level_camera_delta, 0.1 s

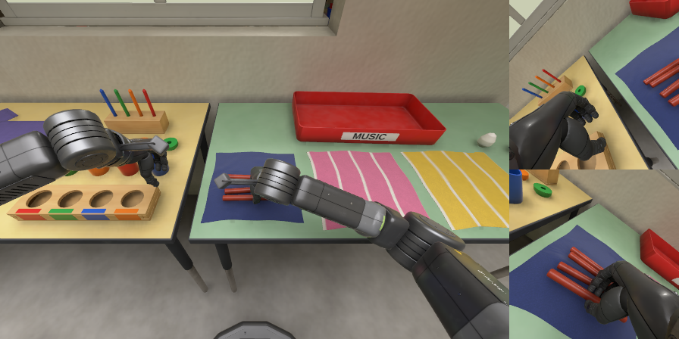R 3 488 344, -10 99 0, -4 0 100, 13, tips 16 33 124, 22 61 125, 4 62 125, -12 61 122, -27 60 109. L -242 395 346, 0 100 0, 0 0 -100, 37, tips 15 -21 124, 21 -73 125, 4 -73 125, -13 -73 122, -28 -75 109. Base. Head 0 40. Camera 512, 0 74 68, 100 0 0

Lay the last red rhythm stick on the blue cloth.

R501501503500500500488t500517494i499489496m500499500r500498499l500500500 L500500500500500500501t500500500i500500500m500501500r500500500l500501500
